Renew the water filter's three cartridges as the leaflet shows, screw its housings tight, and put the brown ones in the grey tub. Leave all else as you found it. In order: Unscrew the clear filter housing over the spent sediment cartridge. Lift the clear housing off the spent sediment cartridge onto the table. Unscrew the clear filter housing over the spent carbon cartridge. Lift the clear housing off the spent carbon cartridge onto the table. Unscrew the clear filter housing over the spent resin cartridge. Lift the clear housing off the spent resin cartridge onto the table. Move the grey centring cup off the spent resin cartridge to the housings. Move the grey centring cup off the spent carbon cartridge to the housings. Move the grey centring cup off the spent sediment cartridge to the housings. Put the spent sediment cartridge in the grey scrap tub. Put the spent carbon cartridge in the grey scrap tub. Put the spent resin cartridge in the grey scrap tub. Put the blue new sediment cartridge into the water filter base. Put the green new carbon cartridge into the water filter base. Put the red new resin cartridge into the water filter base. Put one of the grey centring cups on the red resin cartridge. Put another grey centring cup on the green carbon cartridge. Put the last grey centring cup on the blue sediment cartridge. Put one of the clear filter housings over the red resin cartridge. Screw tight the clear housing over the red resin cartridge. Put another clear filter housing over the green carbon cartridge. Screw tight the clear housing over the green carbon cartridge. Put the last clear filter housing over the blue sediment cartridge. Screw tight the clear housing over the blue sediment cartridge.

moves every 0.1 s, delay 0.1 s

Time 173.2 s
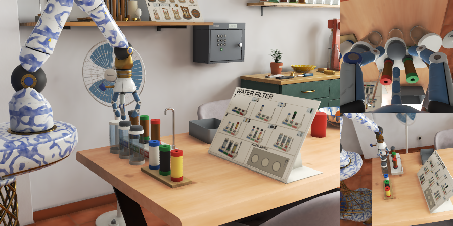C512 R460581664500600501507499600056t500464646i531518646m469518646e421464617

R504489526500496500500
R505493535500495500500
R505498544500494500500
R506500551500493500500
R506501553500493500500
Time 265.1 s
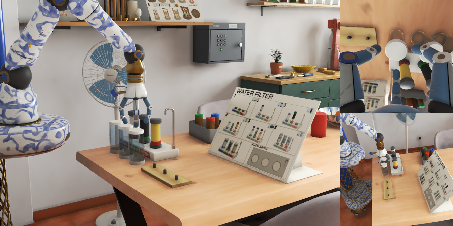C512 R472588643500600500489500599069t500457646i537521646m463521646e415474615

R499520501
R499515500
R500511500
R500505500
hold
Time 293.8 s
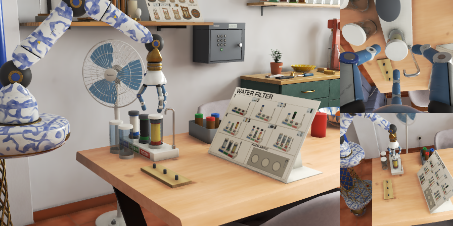C512 R489580667500600500599500489070t500457647i537522646m463521646e420478650

R500516500
R500508499
hold
R500500500
hold
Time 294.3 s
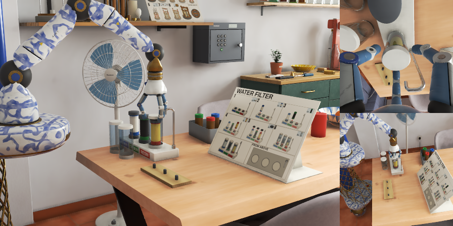C512 R490586667500600500599500489070t500457647i537522646m463521646e422480651

Rt500503500i498499500m502499500
Rt500509500i493496500m507496500
R500500500500501500500t500502500i499499500m501499500
Rt500510497i488493497m512493497
Rt500503500i499499500m501499500
R500500499500501500500t500505501i497498501m503498501
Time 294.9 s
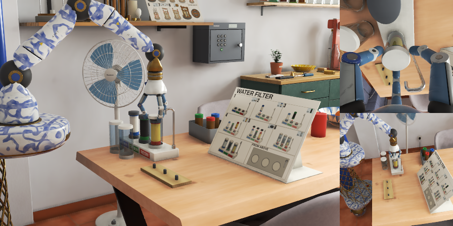C512 R490586667500600500599500488055t500464646i530518645m469518645e422480651

Rt500507499i492495499m509495499
R500500500t500520492i475485489m526485489
R500500500500504500500t500531485i462478477m537478477
R500500500500520500500t500528488i466481481m534480481
R500500500500537500500t500526489i468482483m531481483
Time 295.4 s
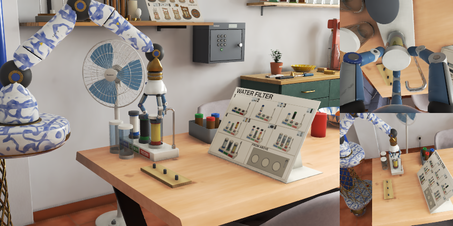C512 R489586666500600500597500474052t500466646i530516646m472518646e422480652

R500499500500545500500t500525490i467484483m529480484
R500499501500544500500i467485484m527479485
R501499501500528499500t500524490i465490484m523475485
R501499500499511499500t500524491i463496485m519469486
Rt500522492i463500486m516466487
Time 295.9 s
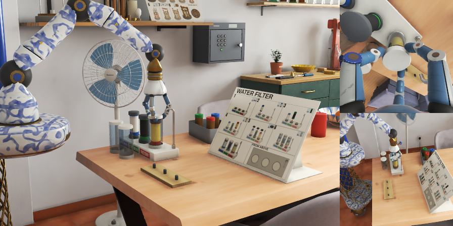C512 R489586666500600500567500426052t500466645i533507645m478526645e421481656

Ri464502487m515466487
Rt500516495i471500491m513474491
R500499500t500506498i491499498m506493498
R500499500500502500500t500499500i501500500m500501500
Rt500499500i501501500m499501500
R500498500t500499500i501502500m498500500
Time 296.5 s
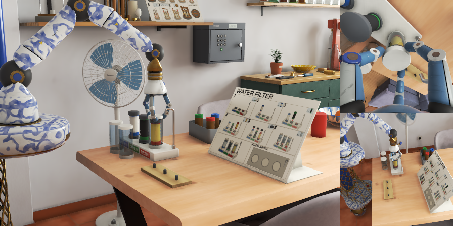C512 R489586666500600500567500426056t500464646i535507645m477528645e421481656

R500493500t500499500i501502500m498500500
R500486500t500495500i504506500m493501500
R500477500500500500500t500492500i504509501m490498501
R500469500500499500500t500494500i502510501m490496501
R499465499500494500500t500498501i500508501m493495501
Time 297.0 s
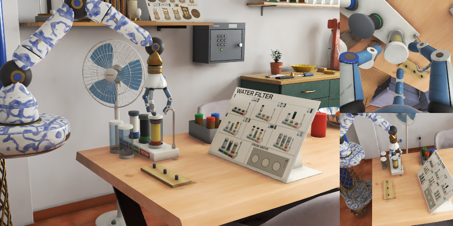C512 R490576667500600500567500426068t500457646i539516646m467526646e417477655

R497467499500487500500m496496500
R489479498500472501500i499503500
R481493497500457501500m498499500
R477504496500450500500
R475510496500448501500
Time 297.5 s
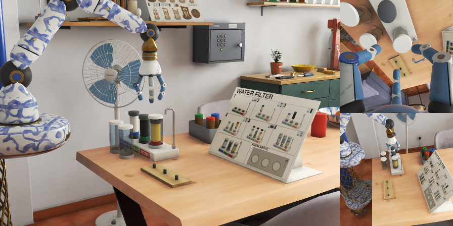C512 R482567665501600500598499479070t500457647i537521646m463522646e410470648

R476513496499447501500
R476515496500446500500
R476516496500446501500
R477515496499447501500
R477516496500446501500
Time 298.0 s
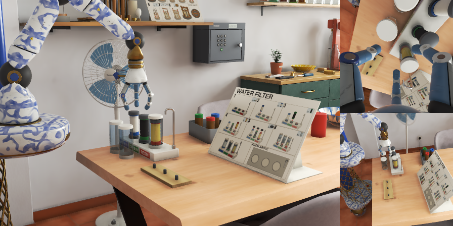C512 R469576663500600500569500573070t500457647i537521646m463522646e405466642

R477517496500447501500
R481518497500449500500
R485517498500454500500
R491511498500472501500
hold
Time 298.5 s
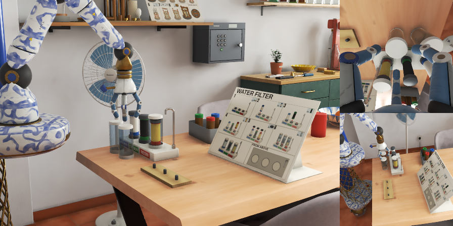C512 R460584662500600500491500600070t500457647i537521646m463522646e405466638

R500500500500499500500
hold
R500501500
R501510500
R502519500
R501521500
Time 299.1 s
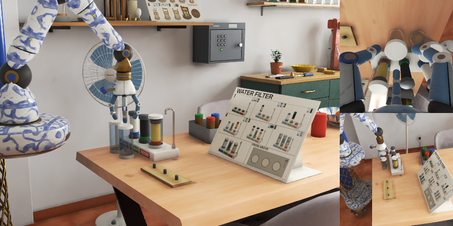C512 R460588662500600500490500600070t500457647i537521646m463522646e408467638

R500519500
R500515500
R500511500
hold
R499501500
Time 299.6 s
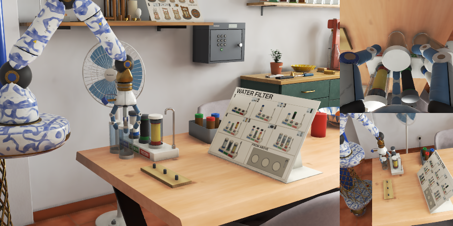C512 R460596662500600500490500600070t500457647i537521646m463522646e413471639

hold
hold
Rt500503500i498499500m502499500
Rt500509500i493496500m507496500
R500499500499499500500t500511500i490494500m510494500
Rt500505499i494497499m506496499
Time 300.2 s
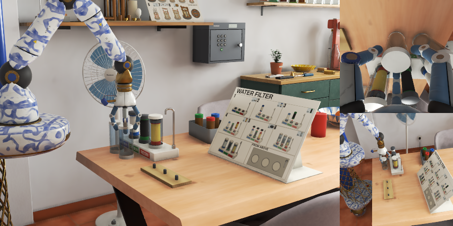C512 R460596662500600500490500599057t500464647i532519647m468519647e413470640

Rt500514495i482489494m518489494
R500499499t500526489i468482484m531482484
R500493499t500532485i462478477m538479477
R500485500500498500500
R501476501500489500500
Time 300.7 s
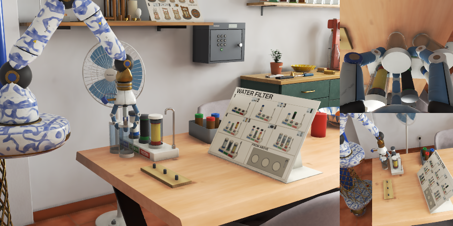C512 R460593662500600499488501599051t500468645i530517646m470517646e411469639

R502468503500477500500t500529487m537479479
R505460508500463500500
R509454512500452501500
R512452515500447501500
R513453517500447501500
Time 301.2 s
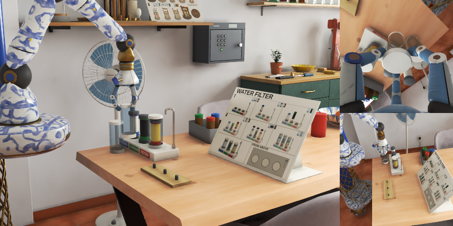C512 R464571667501600500425501566051t500468645i530517646m470517646e403464634

R513456518500449501500
R513460518500452500500
R516469522500455500500
R519478526500458500500
R519489526500463501500
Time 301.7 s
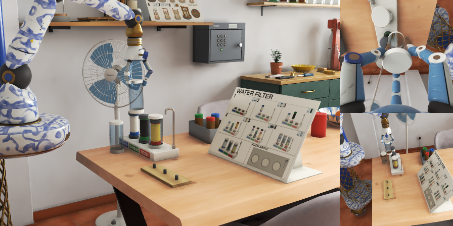C512 R472551678501600500402500481051t500468645i530517646m470517646e407466633

R516499523500468501500
R511510515501474500500
R505516507501481499500
R501511502500490499500e507505495
Rt500528488i464478478m537480479
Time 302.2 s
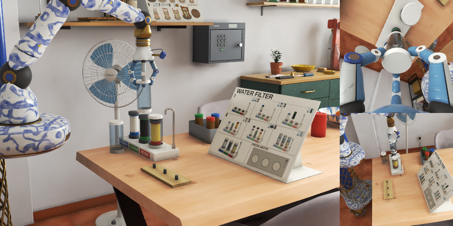C512 R477555685500600500419500442051t500468645i530517646m470517646e417473634

R500500499
hold
R500500500
R501504501500500502500
R502508501500500503500
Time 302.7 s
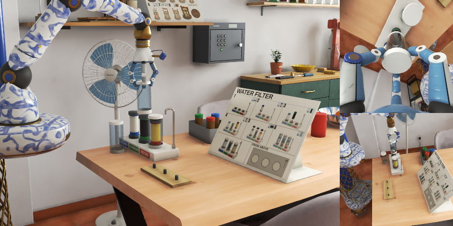C512 R477556685499600500419499442051t500468645i530517646m471517646e418473634

R502510500
R500508500e506505496
R499504500e504504496
Re501501499
R500500500
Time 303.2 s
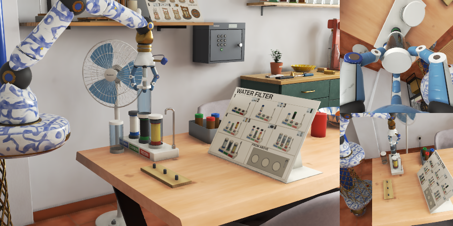C512 R477560685498600500419498442051t500468645i530517646m471517646e420476633

hold
hold
hold
R500507500
R500517500
R500525500
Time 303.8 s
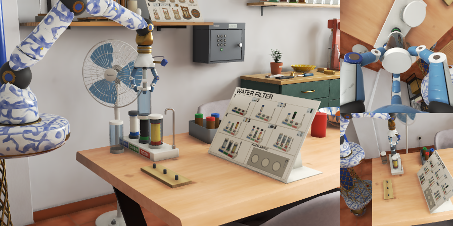C512 R478564685498600500419498442051t500468645i530517646m471517646e421477633

R500530500
R500534500
R500533500
R499525500
R499518500
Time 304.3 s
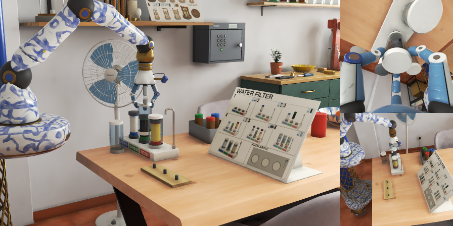C512 R478581685497600500419498442051t500468645i530517646m471517646e427482634

R499513500
R500511499501504500500
R501506499501524500500
R501501499500546500500
R501501500500557500500
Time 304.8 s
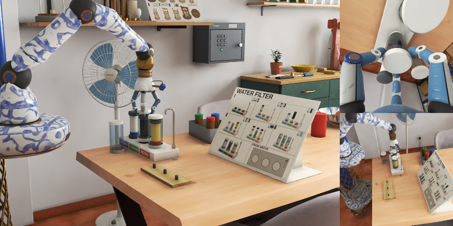C512 R477585685497600501403498474051t500468645i530517646m471518646e427482636

R501501499500559500500
R501501499500558500500
R501501499500558499500
R501501499500558499500
R501501500501559500500t500527489i462479478
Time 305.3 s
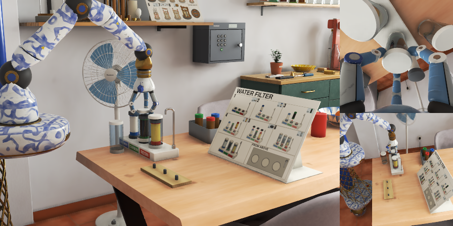C512 R477585685500600502433498575051t500468645i530517646m471518646e422478643

R500501500501559500500
R500501500500559499500
R501500500500558499500
R501500500500558500500
R501501500500558500500i462481478m535479479e491499520
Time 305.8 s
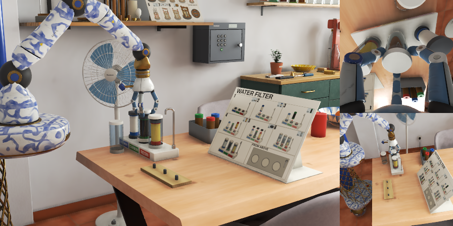C512 R477586685502600501538498593051t500468646i531516646m471518646e418476651

R501501500500558499500
R501500500500559499500
R501500500500558499500
R501500500500558499500
R501500500500558499500
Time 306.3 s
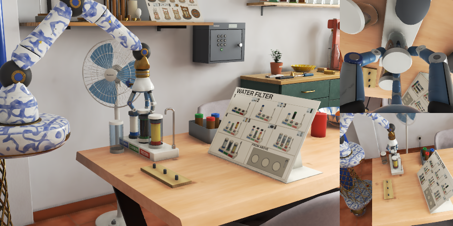C512 R477586685502600499600498508051t500467646i530517646m471517646e413477661

R501500500499558500500
R501500500499559500500
R501500500500559499500
R501500500500558499500
R501500500499558500500
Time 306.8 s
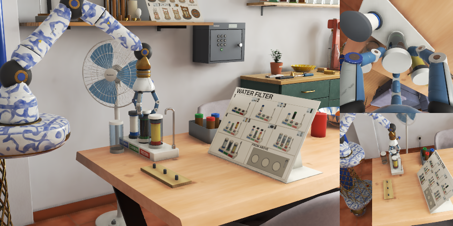C512 R477586685499600498552499414051t500467646i530517646m470517646e411479669

R501500500499557500500
R501500500499557499500
R501500500499557500500
R501500500500558500500
R501500500500558500500e494509517
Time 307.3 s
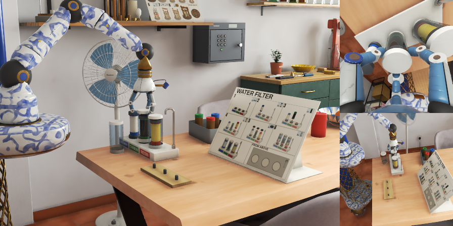C512 R477586685497600500447498415051t500468646i529518645m470517646e409483676

R501500500499558500500t500526489i464480479m536481479
R501500500499553500500
R500500500500533500500
hold
hold
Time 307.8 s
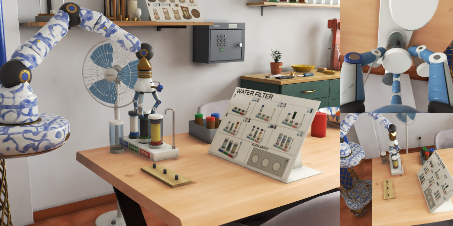C512 R477586685498600501404498474051t500468646i530517646m470517646e406486682

hold
R500500500499499499500t500513496i480489493m520489493
R500500501499499498500t500501500i499500500m501500500
Rt500499500i501500500m499500500
R500501500500498499500t500498500i501500500m499501500
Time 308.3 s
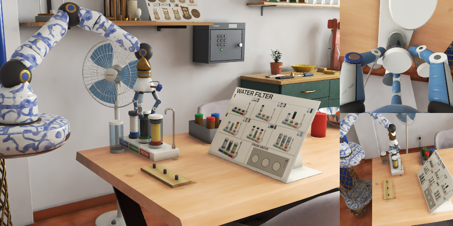C512 R477586685500600500404500473055t500466646i532519646m469519646e405486682

R500501500500497500500t500498500i501500500m499500500
R500500500500492500500t500497500i501500500m498501500
R500500500500473500500t500494500i505503500m495503500
R500499500500453500500t500494500i505503500m494503500
R500499500500444500500i503502500m496502500
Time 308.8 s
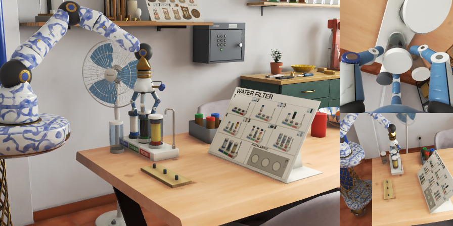C512 R477586685500600500423500437065t500460646i536521646m465521646e407484679

R499499500500443500500t500497500
R499499500500443500500
R499499500500443500500
R500499499500443500500
R500499499500443501500
